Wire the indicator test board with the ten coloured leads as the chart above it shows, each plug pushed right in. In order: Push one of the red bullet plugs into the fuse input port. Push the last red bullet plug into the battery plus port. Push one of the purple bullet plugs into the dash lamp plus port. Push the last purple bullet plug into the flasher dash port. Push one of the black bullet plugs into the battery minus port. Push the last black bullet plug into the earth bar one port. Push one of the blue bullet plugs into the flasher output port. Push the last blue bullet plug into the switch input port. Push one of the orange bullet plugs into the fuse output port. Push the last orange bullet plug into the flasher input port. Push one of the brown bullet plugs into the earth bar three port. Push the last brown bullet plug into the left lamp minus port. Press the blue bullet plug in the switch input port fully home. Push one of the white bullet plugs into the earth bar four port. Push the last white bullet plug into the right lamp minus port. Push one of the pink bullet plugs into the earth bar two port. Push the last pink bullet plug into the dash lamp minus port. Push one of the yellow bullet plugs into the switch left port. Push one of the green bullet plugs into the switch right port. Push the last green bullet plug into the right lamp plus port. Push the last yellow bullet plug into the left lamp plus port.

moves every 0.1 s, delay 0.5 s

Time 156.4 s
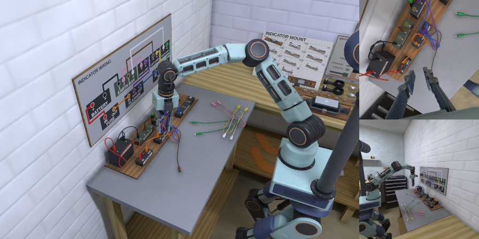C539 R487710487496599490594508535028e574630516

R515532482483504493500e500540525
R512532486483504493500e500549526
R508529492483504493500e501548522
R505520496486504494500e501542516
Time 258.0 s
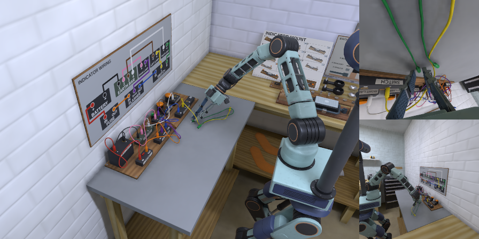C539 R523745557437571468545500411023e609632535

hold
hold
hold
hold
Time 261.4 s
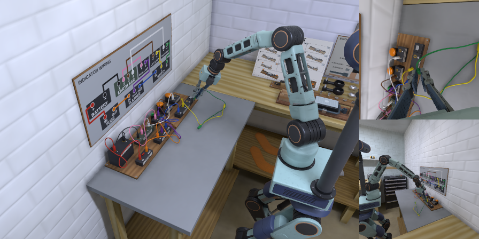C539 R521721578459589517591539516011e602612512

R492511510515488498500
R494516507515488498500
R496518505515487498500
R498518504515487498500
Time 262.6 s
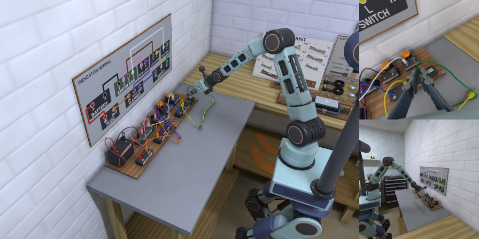C539 R513729588447571546566501575011e595616515

hold
hold
hold
hold
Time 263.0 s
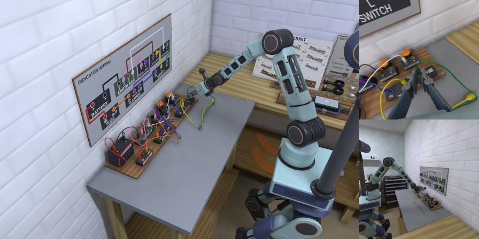C539 R513730588447571546565500576011e594617515

hold
R500502499501500501500
R501504499
R501506499501500500500
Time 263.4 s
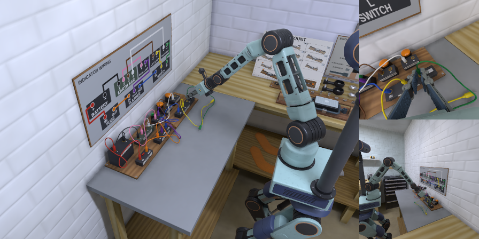C539 R513730588447571546565500576011e594616515

R500506500
R500506500
R500506500
R501511499499500499500
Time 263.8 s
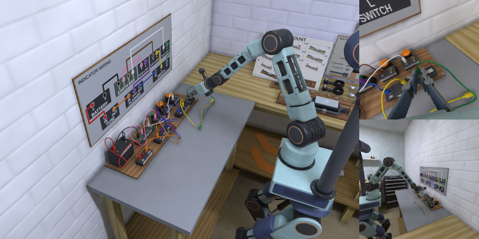C539 R513731588446570547565500576011e594617515

R502517499498500498500
R503519498498500498500
R503520497497500497500
R503519497
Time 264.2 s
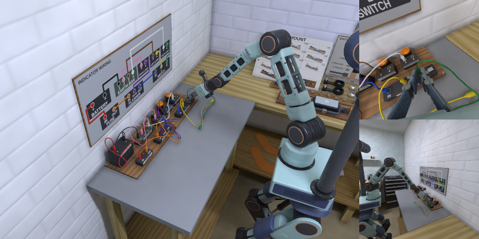C539 R513733588446570547565499576011e592618515

R503517497
R502509499498500497500
R500500500499500499500
R500498500
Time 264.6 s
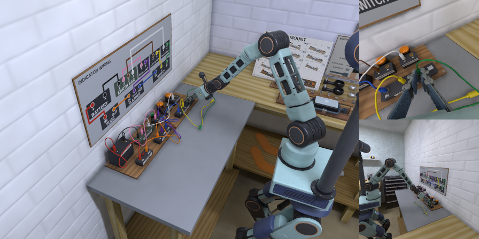C539 R513736587446569547565499576011e591619517

hold
hold
R500499500500500500510
R500499500500500501509
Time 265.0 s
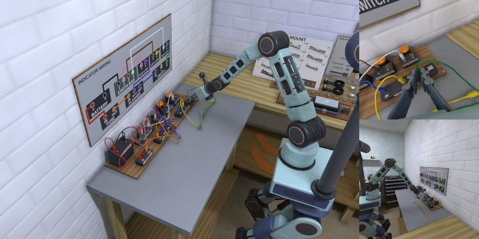C539 R513735587446570547565499576011e592619516

R502498498
R505496496500500500500
R508489493
R511483490499501499500
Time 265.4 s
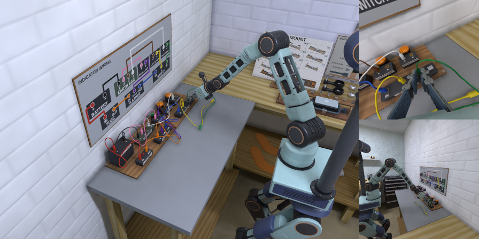C539 R513735588446570547565499576014e592619516

R512477489493504498500
R510474489487508497508
R508472492485510496500
R506471492484510496500
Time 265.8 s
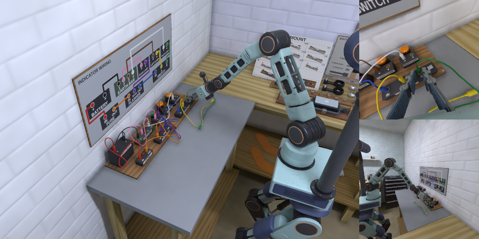C539 R515733586446570547565500576020e594617515

R505470493484510496500e512494495
R505470494484510496500
R506471491484510496500
R507476485483509496500
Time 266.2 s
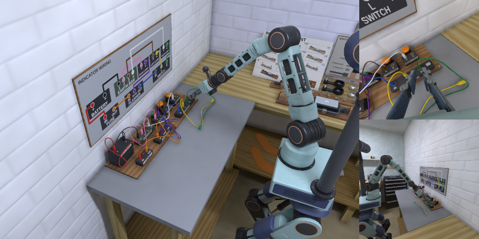C539 R519724582452577542571506570025e601610508

R509489481484509496500
R510501478484510496500
R510511478484510495500
R509515479484510495500
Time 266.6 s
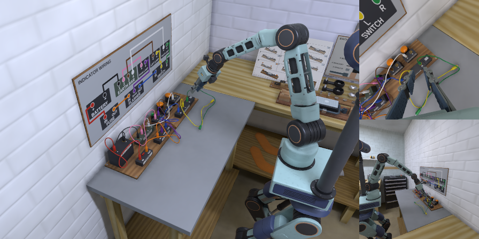C539 R522711579463588529582516555028e604607506

R509518480484510496500
R509518480484509496500
R509518480484509496500
R507518481485510495500
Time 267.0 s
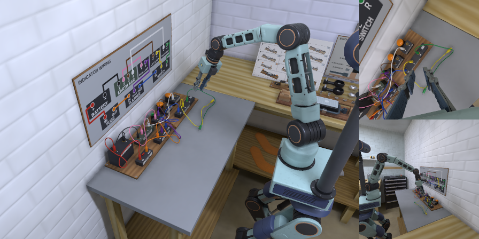C539 R527708569474596509591522536028e604608506

R507519481484510495500
R505520481484510496500
R502521482484510496500
R499522482484510496500
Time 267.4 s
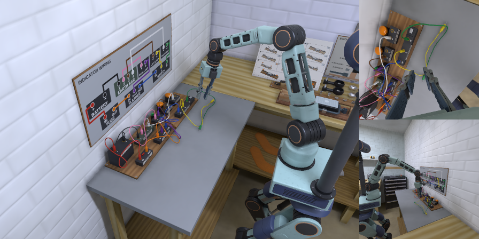C539 R530715562479598492596522520028e602612511

R495523483484510496500
R493523486485510496500
R491520489485509495500
R490517492485509496500
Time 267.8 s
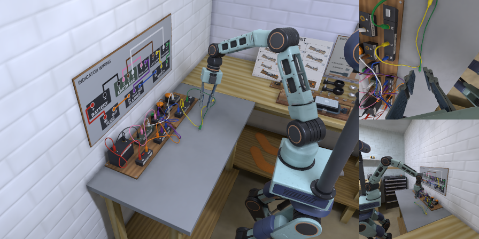C539 R533723554483595472598517500028e599618518

R492512495488508497500
R496507497491506498500
R498503499
hold
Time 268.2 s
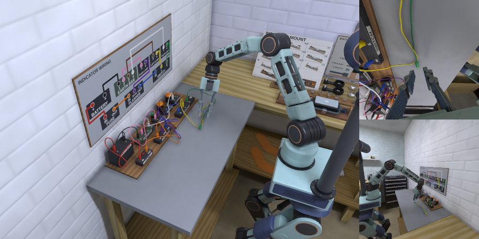C539 R530734546484586451598507480028e594628527

R500500500500500500500
hold
R500501499500500500490
R499507495
